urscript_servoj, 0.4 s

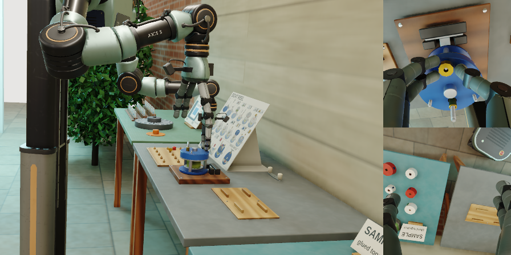R joints 0 54 125 59 -108 -91, 384 -370 349, 3 0 -100, -50 87 -1, 126, tips 0 -75 146, 12 74 147, -12 74 147. L joints 2 13 93 14 -94 95, 428 313 128, 0 0 -100, 7 -100 0, 20, tips 0 19 145, 12 -18 146, -12 -18 146. Torso joints 930. Base. Camera 407 -1477 519, -2 98 -18, 100 4 7
servoj([0.0007, 0.9468, 2.1840, 1.0265, -1.8893, -1.5809]) # right
rq_move(0) # right
set_thumb([0.000, -0.075, 0.146]) # right
set_index([0.012, 0.074, 0.147]) # right
set_middle([-0.012, 0.074, 0.147]) # right
servoj([0.0302, 0.2318, 1.6181, 0.2361, -1.6444, 1.6566]) # left
rq_move(215) # left
set_thumb([0.000, 0.019, 0.145]) # left
set_index([0.012, -0.018, 0.146]) # left
set_middle([-0.012, -0.018, 0.146]) # left
set_torso([0.930])
set_base([0.000, 0.000, 0.0000])

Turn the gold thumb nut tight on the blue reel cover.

servoj([0.0371, 0.2319, 1.6070, 0.2345, -1.6410, 2.6221]) # left
rq_move(214) # left
set_base([0.000, 0.000, 0.0002])
